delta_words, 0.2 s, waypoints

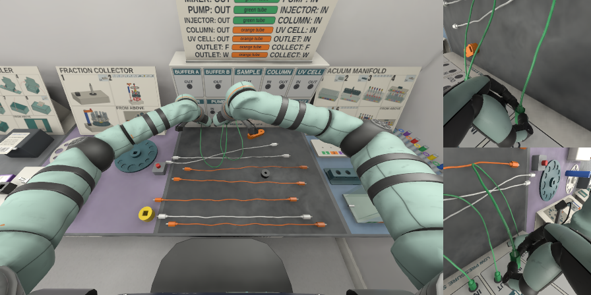R 19 374 427, 29 64 71, -91 41 0, 3, tips 15 27 91, 15 49 92, 6 38 52. L -94 471 529, -33 62 71, -89 -47 0, 3, tips 17 -27 91, 15 -48 92, 6 -38 52. Base. Head 0 46. Camera 1391, 0 78 62, 100 0 0

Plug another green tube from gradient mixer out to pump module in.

R right 0 close 3t501507496i501493497m500500500 L right 0 close 3t500492496i502508496m500500500 B500500500
